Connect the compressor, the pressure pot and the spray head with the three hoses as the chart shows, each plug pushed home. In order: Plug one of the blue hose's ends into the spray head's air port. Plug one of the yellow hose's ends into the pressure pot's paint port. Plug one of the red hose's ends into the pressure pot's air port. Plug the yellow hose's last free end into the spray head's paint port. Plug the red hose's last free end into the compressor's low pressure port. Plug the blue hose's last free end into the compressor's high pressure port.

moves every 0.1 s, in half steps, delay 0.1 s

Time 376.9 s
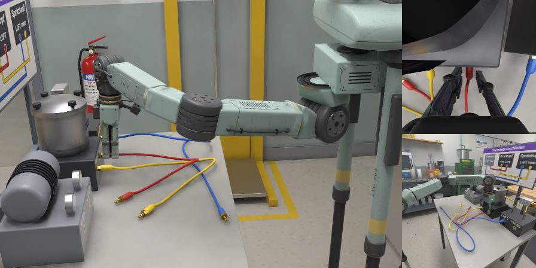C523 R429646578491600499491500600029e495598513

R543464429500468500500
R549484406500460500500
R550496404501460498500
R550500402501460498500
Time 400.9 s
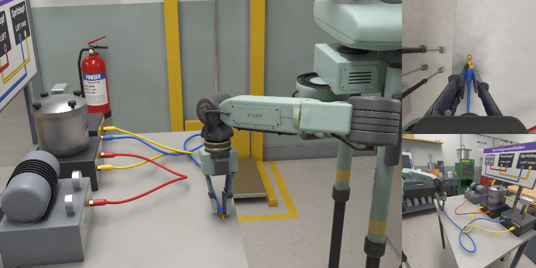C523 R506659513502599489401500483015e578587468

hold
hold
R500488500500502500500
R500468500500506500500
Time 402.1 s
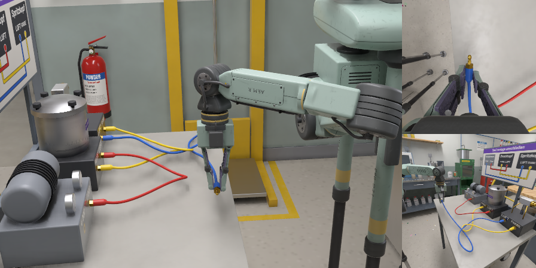C523 R504641512500599489400500498015e580583470

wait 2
R490498493500510500500
R475496487500522500500
R464496481502530499500
R458496480502534501500
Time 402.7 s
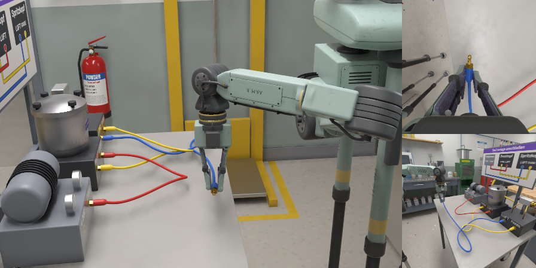C523 R502640511500599489400500505015e578584469

R454496479500538500500
R453496476500538500500
R455496477500536500500
R455494477500538500500
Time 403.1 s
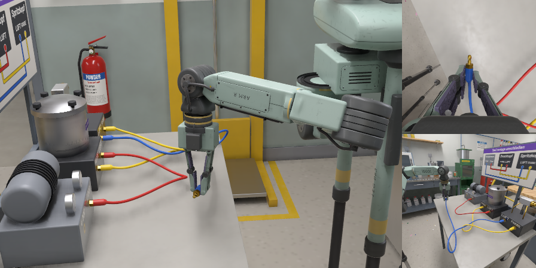C523 R493640507498600490405501530015e572588467

R452494478500538500500
R452496478502536501500
R452496478502538501500
R452496480499538502500
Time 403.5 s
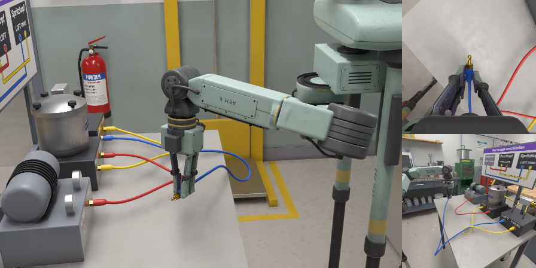C523 R483639502496600492416501554015e565592467

R449496482499538502500
R445498482500538500500
R442498484500538500500
R442500486500536500500
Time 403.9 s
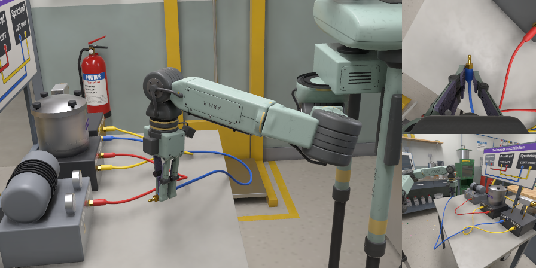C523 R472638498494600494434500575015e557595467

R439500487500536500500
R437502487500538500500
R438504485500538500500
R444512478500536500500
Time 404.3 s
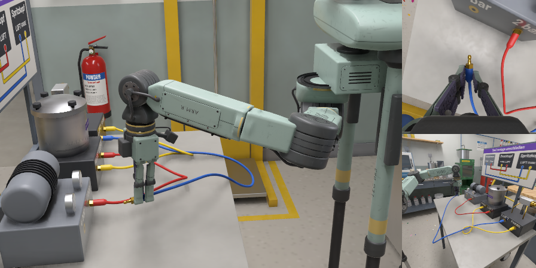C523 R459638495494600496457501590015e547597469

R451532461500538500500
R458550449501534502500
R462548450501526502500
R465532463499516502500
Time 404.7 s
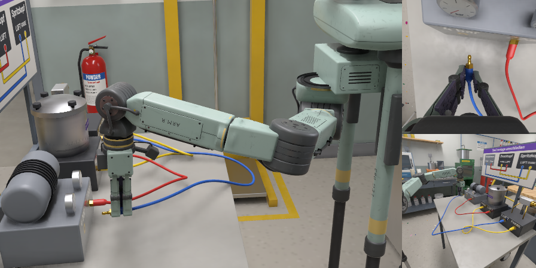C523 R449644488494600499481500598015e540602471

R476514483
hold
R500500500
hold
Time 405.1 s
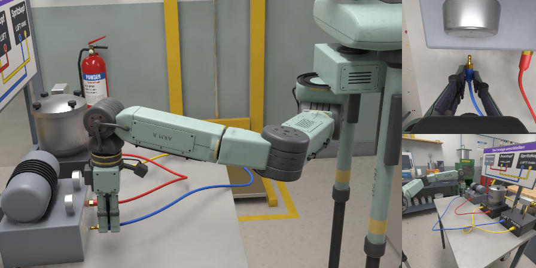C523 R444648483493600499488500599015e536604472

hold
hold
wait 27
R486498498500502500500
R474498497
